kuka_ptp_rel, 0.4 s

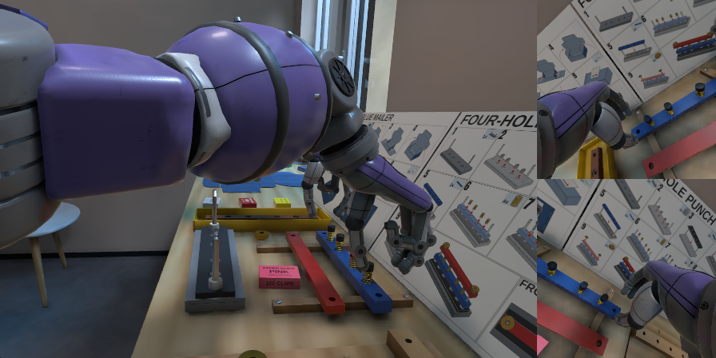R joints 101 37 -67 86 44 -72 49, 662 -163 75, 0 0 -100, 100 -3 0, 36, tips 15 21 124, 24 72 125, 7 72 125, -10 40 66. L joints 111 25 -82 80 48 -69 58, 669 63 76, 0 0 -100, -100 4 0, 35, tips 15 -22 125, 24 -72 125, 6 -72 125, -10 -40 66. Torso joints 325. Base. Camera 448 -521 247, 18 97 -19, 98 -18 4

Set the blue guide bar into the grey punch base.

R: PTP_REL {A1 -3.51, A2 -0.57, A3 -1.06, A4 -1.66, A5 -2.95, A6 3.92, A7 1.04}
L: PTP_REL {A1 -2.44, A2 -0.36, A3 -2.64, A4 -1.75, A5 -2.19, A6 4.07, A7 1.73}
